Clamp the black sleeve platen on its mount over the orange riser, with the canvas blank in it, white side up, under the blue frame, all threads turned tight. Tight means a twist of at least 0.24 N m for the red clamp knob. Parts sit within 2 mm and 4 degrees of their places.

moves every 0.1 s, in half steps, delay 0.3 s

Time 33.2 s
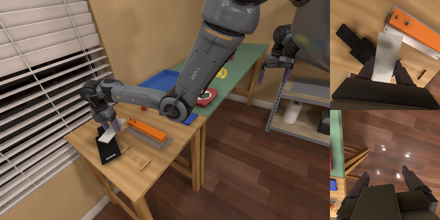C535 R618604429500600500597500476094e649572348 L426623393505600505595497470055e504573356

L573500547497444500500
L573500547498444501500
L573500547497444500500
L576500548497444500500
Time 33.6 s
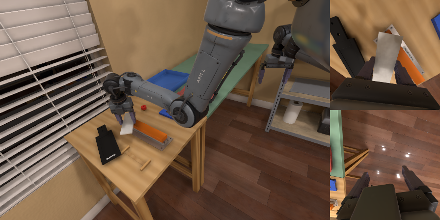C535 R618604429500600500597500476094e649572348 L443623404502600504599498514055e510576352

L573500547497446500500
L572506546497446500500
L565516543497450500500e510500513
L551538534499462498500
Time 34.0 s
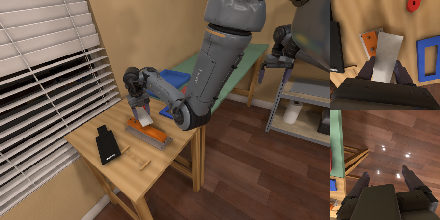C535 R618604429500600500597500476094e649572348 L460623414499600502584499554055e510576349

L535560523500472497500
L518566511500484500500
L506560505
L500544500
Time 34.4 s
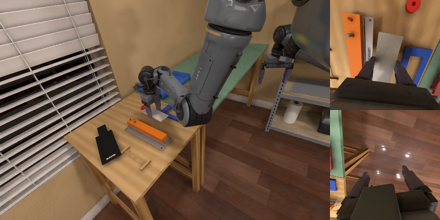C535 R618604429500600500597500476094e649572348 L472633422500600501563499578055e517577355

L500528500
L499512498500500500500
hold
hold
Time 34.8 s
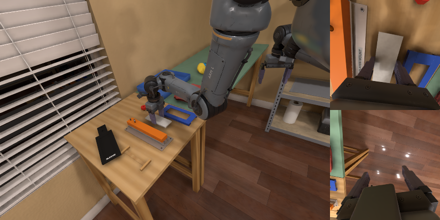C535 R618604429500600500597500476094e649572348 L473642422499600501562500578055e527577362

L500500500
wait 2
L498502501
L498504501
L500506500
